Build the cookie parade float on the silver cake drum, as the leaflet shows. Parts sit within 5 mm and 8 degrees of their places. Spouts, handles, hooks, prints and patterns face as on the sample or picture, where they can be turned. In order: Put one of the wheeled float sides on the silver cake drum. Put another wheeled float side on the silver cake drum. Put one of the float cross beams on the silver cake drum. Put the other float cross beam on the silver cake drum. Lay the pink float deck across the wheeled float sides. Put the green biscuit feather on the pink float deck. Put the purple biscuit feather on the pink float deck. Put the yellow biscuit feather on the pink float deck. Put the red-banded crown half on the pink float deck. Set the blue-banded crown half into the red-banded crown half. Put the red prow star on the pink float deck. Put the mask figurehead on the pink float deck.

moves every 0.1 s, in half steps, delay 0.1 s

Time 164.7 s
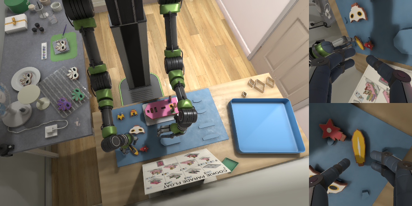C566 R461777296508599488428497430037t500472645i512526646m488527646e424708374 L507753310424563485564573476020t500519646i512482647m488482647e525717408

R502534499
R502522500
hold
hold
R499500504
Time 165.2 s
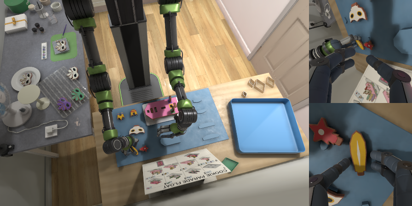C566 R461783295508599488429498430037t500472645i512526646m488527646e424706372 L507753310424563485564573476020t500519646i512482647m488482647e525718408

hold
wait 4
R501496506
hold
hold
R499498504
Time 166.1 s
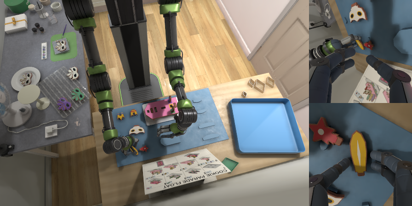C566 R461783296508599488429498430037t500472645i512526646m488527646e424707372 L507753310424563485564573476020t500519646i512482647m488482647e525717408

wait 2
Rt500504500i500496500m500496500
Rt500505500
Ri500495500m500496500
Rt500505500i500496500m500496500
Rt500505500i500496500m500496500
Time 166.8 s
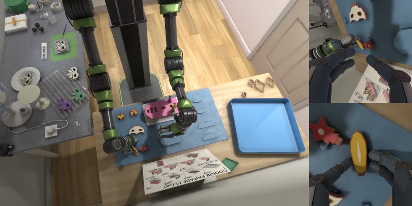C566 R461783296508599488429498430029t500477645i512522646m488523646e424706372 L507753310424563485564573476020t500519646i512482647m488482647e525717408

Rt500505500i500496500m500496500
Rt500499500i500501500m500496500
Rm500496500
Rt500502500i500499500m500501500
Rt500507498i500495499m500499499
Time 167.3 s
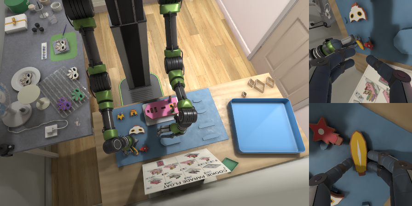C566 R461783296508599488429498430025t500478646i512521647m488518647e424706372 L507753310424563485564573476020t500519646i512482647m488482647e525717408

Rm500498499
R499494504t500505499m500496499 L505494503
R501490504t500503499 L507492504
R505480505 L507492504
R512472509499500498500t500504499 L501496502
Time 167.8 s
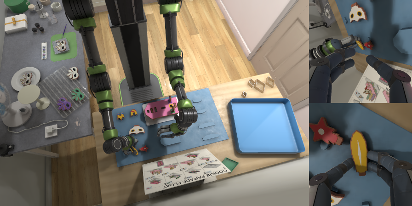C566 R461783296508599488429498430022t500480645i512520647m488519646e424707373 L508753310424563485564573476020t500519646i512482647m488482647e525717408

R523464518493496486500 L497500503
R535462527489492475500 L493504503
R544460533483488465500
R549462536479486458500
R553464537477486456500
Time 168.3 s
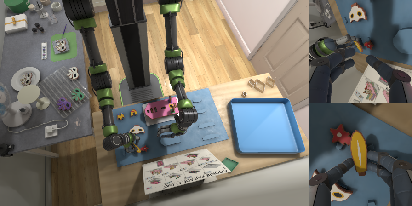C566 R467776299521596483432502427022t500480645i512520647m488518646e423716381 L507753310424563485564573476020t500519646i512482647m488482647e525718408

R557468538476484453500
R557470536476484451500
R559472536476484451500
R557474536478484452500
R557474536478486454500
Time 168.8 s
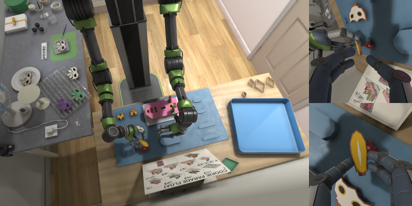C566 R479770305551581473442510419022t500480645i512520647m488518646e420724392 L507753310424563485564573476020t500519646i512482647m488482647e525717408

R552476533481486459500
R547480529483488465500 L500498502
R539482525487492475500
R532486520491496484500
R521490515
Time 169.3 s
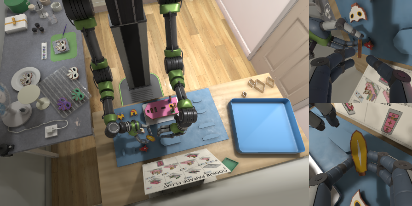C566 R489766311571563469451513414022t500480645i512520647m488518646e419727397 L507753310424563485564573476020t500519646i512482647m488482647e525717408

R512494509497498495500
hold
hold
hold
hold
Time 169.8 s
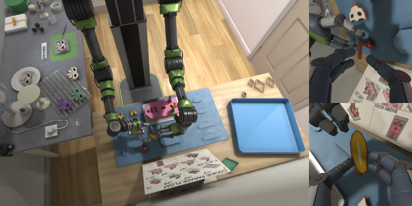C566 R492765312573560469452513413022t500480645i512520647m488518646e420728398 L507753310424563485564573476020t500519646i512482647m488482647e525717408

hold
hold
R500500502
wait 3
L494504501498498500500
L487508501498498501500
L476518499498496501500
L466524496
L462528495
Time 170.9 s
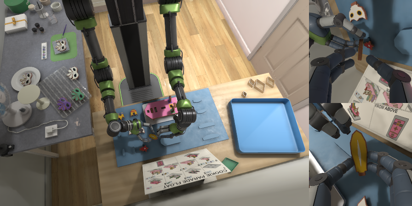C566 R492765312573560469452513413022t500480645i512520647m488518646e420727398 L505755310423562483564573476020t500519646i512482647m488482647e524718409

L462528495
L470522497
L478516497
R500498502
hold
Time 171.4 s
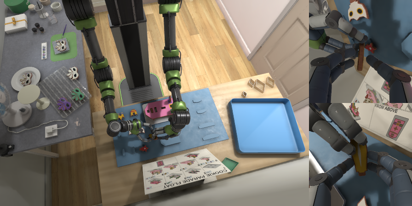C566 R491765312573560469452513413022t500480645i512520647m488518646e420727398 L499760309423562483564573476020t500519646i512482647m488482647e521718409

hold
hold
Lt500495500i500505500m500505500
Lt500494500
Lt500494500i500506500m500506500
Lt500494500i500506500m500506500
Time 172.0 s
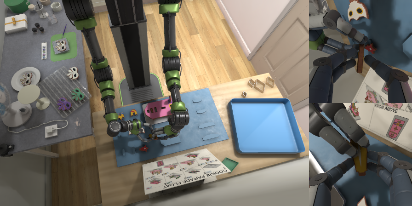C566 R491765312573560469452513413022t500480645i512520647m488518646e420727398 L499760308423562483564573476010t500514646i512487647m488486647e521718409

Lt500494500i500506500m500506500
Lt500499499i500501499m500503499
Lt500495497i500503498m500503498
Lt500493497i500505498m500504498
Li500505498
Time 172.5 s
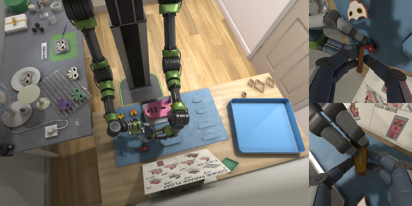C566 R491765312573560469452513413022t500480645i512520647m488519646e420727398 L499760308423562483564573476006t500512646i512488647m488489647e521718409

Lt500494498
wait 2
Rt500502499i500498499m500499499
R497496503t500501500i500499500m500499500
Rt500498500i500502500m500502500
R495496503t500497500i500503500m500503500
R493494504t500496500i500504500m500504500
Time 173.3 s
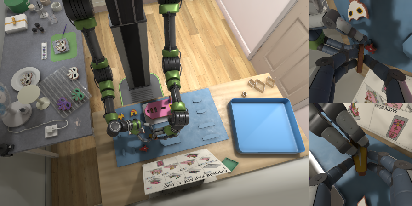C566 R491765312573560469452513413025t500479646i512522647m488520646e420728398 L499760308423562483564573476006t500512646i512489647m488488647e521718409

R488490506t500494500i500505500m500506500
R479480512
R470472514
R470472516 L499498504
R475478513m500501500
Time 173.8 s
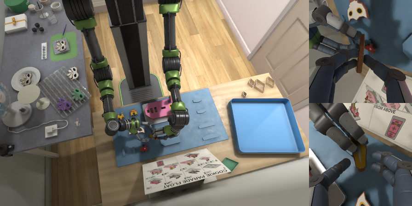C566 R488762313573560469452513413037t500472646i512527647m488526646e418729400 L499760308423562483564573476006t500512646i512489647m488488647e521718409

R483486510
hold
hold
hold
hold
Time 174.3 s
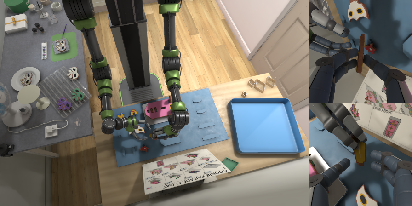C566 R485760314573560469452513413037t500472646i512527647m488526646e417730401 L499760309423562483564573476006t500512646i512489647m488488647e521718409

R497496503t500505500i500494500m500496500
R493492504498500500500
R490486506488498499500t500505500m500496500
R490482508475494500500t500505500i500495500m500496500
R492480508463490500500m500496500
R494480509454486502500t500502499i500498499m500499500
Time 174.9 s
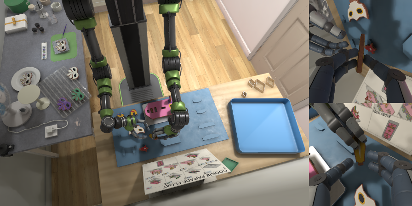C566 R484758315574557465454504411023t500480646i512519647m488521646e416731404 L499760309423562483564573476006t500512646i512489647m488488647e521718409

R494482507451484501500t500505499i500496499m500497500
R497484505450482503500t500501500i500499500m500499500
R499484504450480503500t500504499i500497499m500497499
R499486504450478505500t500498500i500501500m500499500
R499486504450478505500
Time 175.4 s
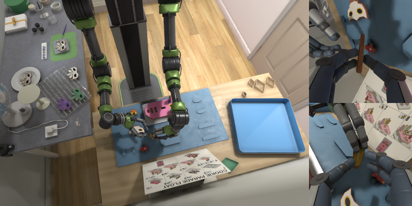C566 R483755315578545457465474410017t500483645i512516646m488518646e415733408 L499760309423562483564573476006t500512646i512489647m488488647e521718409

R499484504450476505500t500498501
R499484504452476505500 L500498502
R499484504453474508500
R500484502453474508500
R501484502453474508500
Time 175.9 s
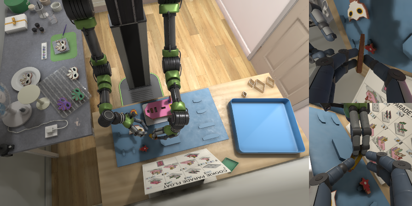C566 R483752316584534457481444419020t500481646i512518646m488518646e415733409 L499760309423562483564573476006t500512646i512489647m488488647e521718409

R501484502453472508500 L499496506498500501500
R501484502455472508500 L499492512494500501500
R500484502455470510500 L499488524488498497500
R500484502457470511500 L496482536485498494500
R501482502457470511500 L495474550480496487500
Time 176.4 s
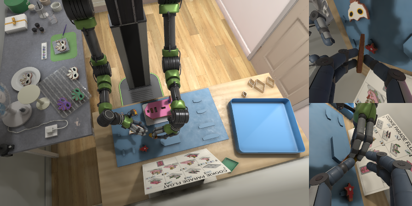C566 R484749316590527465499421438020t500481646i512518646m488518646e415733408 L499759311424562479565571473006t500512646i512489647m488488647e521722413

R501482502457470511500 L494466562477492482500
R501482502457468511500 L495460577477488476500
R501484502458468513500 L494458587478484472500
R501484502460466513500 L498456598479480468500
R503484503460466513500 L504454606479476468500
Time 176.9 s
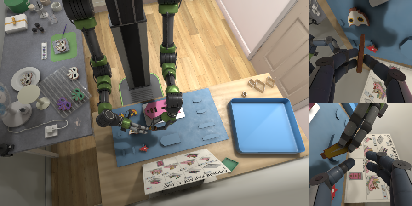C566 R484746316594526477516408464020t500481646i512518646m488518646e416732406 L498752324437569464578555470006t500512646i512489647m488488647e516732432

R503484503460466513500 L513454614481472467500
R503484503462466514500 L520456619483468467500t500495498m500505498
R505484503461464516500 L529462622485464468500
R505482503461464516500 L540466622486462470500
R507484504463462516500 L551474618490460471500
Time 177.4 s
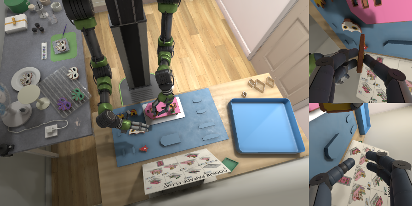C566 R485743317595531492530405495020t500481646i512518646m488518646e417730402 L503745346463575445593534483006t500512646i512489647m488489647e514738456

R507486504465462517500 L561480610492458472500
R509490504467462517500 L571490594496456472500
R509496504467460517500 L579502578498456471500
R509502504469460518500 L579524549505458470500
R509506504473458520500 L570544524509462471500
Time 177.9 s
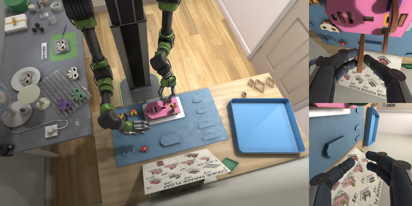C566 R486742317591541509538411525020t500481646i512518646m488518646e420727397 L517743364494577436598515510006t500512646i512489647m488489647e516739472

R507510504477460521500 L552556508513470478500
R506510501479462520500 L531556501514480485500
R505514503486468515500 L515544499510490490500
R505512503491478512500 L504530501507496496500
R503510505496486507500
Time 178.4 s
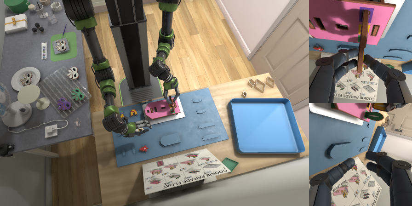C566 R488745318581553524539420545020t500481646i512518646m488518646e424724392 L524753364511581443597503524006t500512646i512489647m488489647e516739471

hold
hold
L500500502
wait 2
L500502502
L500506502
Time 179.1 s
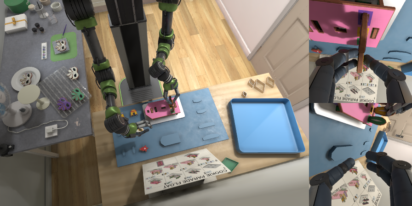C566 R488745318579555526540421547020t500481646i512518646m488518646e424723392 L524754364511581443597503524006t500512646i512489647m488489647e516739471

L500512502
L500516502
L500514502
L500512502
hold
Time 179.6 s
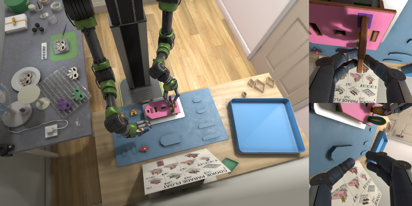C566 R488745318579555526540421547020t500481646i512518646m488518646e424723392 L524757364511581443597503524006t500512646i512489647m488489647e516739472

hold
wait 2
L500500502
L500502502
L500504502
L500508502
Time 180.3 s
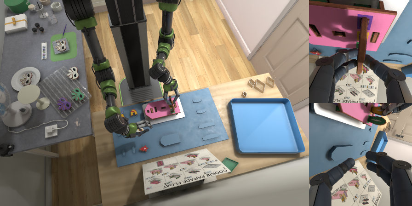C566 R488745318579555526540421547020t500481646i512518646m488518646e424723392 L524758364511581443597503524006t500512646i512489647m488489647e516739472

L500508502
hold
hold
hold
R495500503498496501500 Lt500496498i500503499m500504498
R489500504495492505500 L499498504t500499500i500501500m500501500
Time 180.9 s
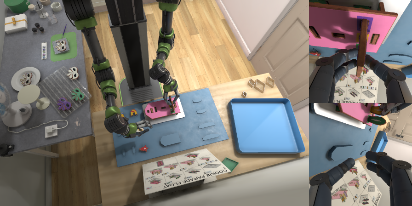C566 R488745318579555526539421547020t500481646i512518646m488518646e424723392 L524759364511581443597503524006t500512646i512489647m488489647e516739473

R483502504488482509500 Lt500501500i500499500m500499500
R477502503482474514500 L499496504t500502500i500498500m500498500
R474504504478466517500 L499496504t500503500i500496500m500496500
R474506504477464519500 L498492508t500504500i500495500m500495500
R476506505482470516500 L496480516t500511500i500489500m500489500
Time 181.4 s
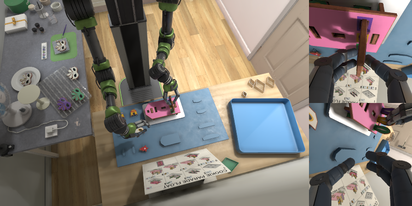C566 R483747319569565532537430562020t500481646i512518646m488518646e425722391 L524758364511581443597503524013t500515646i512485647m488485647e516739473

R480504506487478511500 L493464523498500500500t500518500i500482500m500482500
R487502505492486506500 L485440529491498504500t500519500i500482500m500482500
L475424529483498510500t500513499
L467422519473494518500
L463432502466492525500
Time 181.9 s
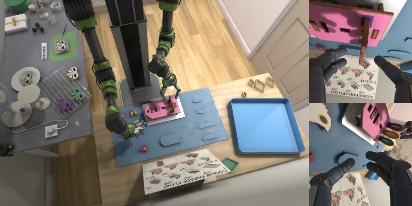C566 R481747319562570535534436569020t500481646i512518646m488518646e425722391 L521748369509578438597509525054t500536646i512465647m488465647e517739476

R500498502 L462446487460490530500
L460454478459490534500
L460460476461488536500
L459464474462488539500
L460468476464486539500
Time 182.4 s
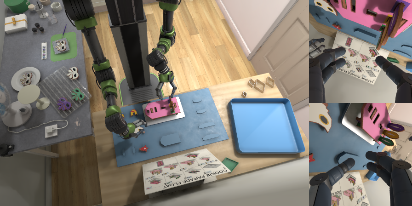C566 R481747319562570535534436569020t500481646i512518646m488518646e425722390 L513738365499560420590536526055t500537645i512465647m488465647e518739478

L460468476466486539500
L462470479468484542500
L464472479470484542500
L465476482472484543500
L465478482473484545500
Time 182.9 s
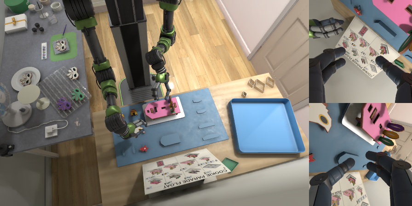C566 R481747319562570535534436569020t500481646i512518646m488518646e425722390 L506732360494541409573564524055t500537645i512465647m488465647e519738479

L467480484477482546500
L466482486479482546500
L468486488483482547500
L470488489483480547500
L472492489485480548500
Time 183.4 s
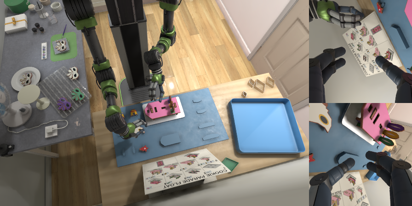C566 R481747319562570535534436569020t500481646i512518646m488518646e425722390 L500729356496526403547586521055t500537645i512465647m488465647e519738479

L473494492487480548500
L473498494491480549500
L475500494493480550500
L474504496495478550500
L474508496497478549500
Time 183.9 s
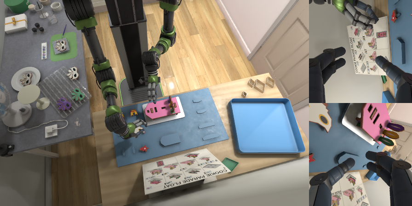C566 R481747319562570535534436569020t500481646i512518646m488518646e425722390 L495728354503519402513597519055t500537645i512465647m488465647e519739478

L476512499499478549500
L476514499501478549500
L477516501503476548500
L475518502505476548500
L475522502505476548500
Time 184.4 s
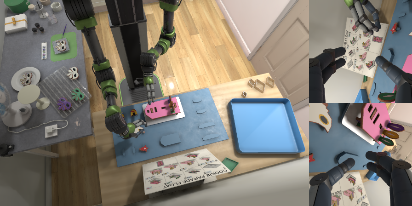C566 R481747319562570535534436569020t500481646i512518646m488518646e425722390 L490731354512522403478596519055t500537645i512465647m488465647e519739476

L472524504508476547500
L474528504510476547500
L474530506512476546500
L472532506514476546500
L472534508514476544500
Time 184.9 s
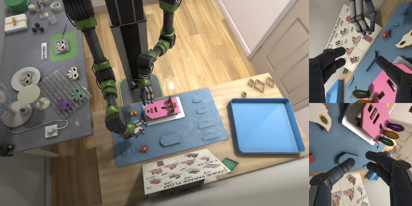C566 R481747319562570535534436569020t500481646i512518646m488518646e425722390 L486737354519533408446582519055t500537645i512465647m488465647e518739474

L469536509516474545500
L469538509519474543500
L469538511521474544500
L467540511521474542500
L467540511523474542500
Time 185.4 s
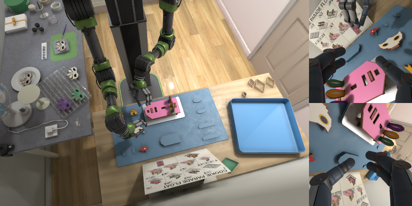C566 R481747319562570535534436569020t500481646i512518646m488518646e425722390 L480745356522550417422561516055t500537645i512465647m488465647e517739471

L465542510524474540500
L465542510526474539500
L464542512526472539500
L464542512528472537500
L465542510529472535500
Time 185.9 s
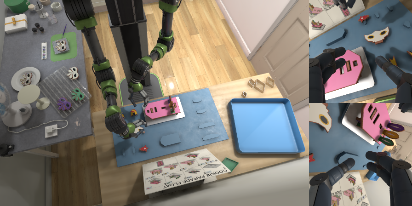C566 R481747319562570535534436569020t500481646i512518646m488518646e425722390 L473754358521569431407536508055t500537645i512465647m488465647e515739467

L465542508531472534500
L466542506531470534500
L466540505532470532500
L466540505532470532500
L467540501534470530500
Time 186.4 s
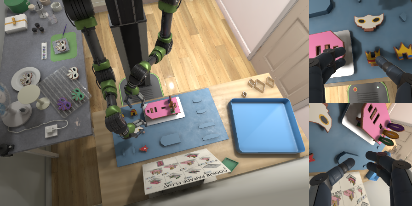C566 R481747319562570535534436569020t500481646i512518646m488518646e425722390 L466762359515586451401514494055t500537645i512465647m488465647e512739461

L467540499534470528500
L473542494531472526500
L477544493526476520500
L485538494517482514500
L493530496510490509500
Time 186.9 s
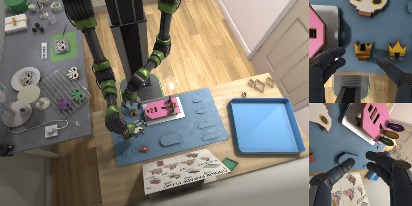C566 R481747319562570535534436569020t500481646i512518646m488518646e425722390 L461771359508596471403501478055t500537645i512465647m488465647e509738455

hold
hold
hold
hold
hold
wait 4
